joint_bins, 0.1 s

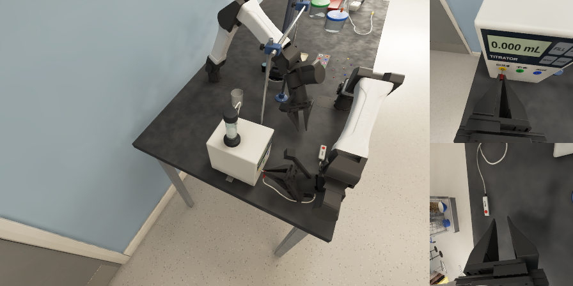R joints 70 27 95 25 101 -115, 306 169 877, 36 45 -82, 12 -89 -44, 24. L joints 3 49 69 57 35 87, 522 109 882, 0 -82 -58, -99 9 -13, 8. Camera 838 143 1479, -49 -32 -81, -42 90 -11

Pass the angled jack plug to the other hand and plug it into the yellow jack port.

128 128 128 128 128 128 82 128 128 129 127 127 128 11
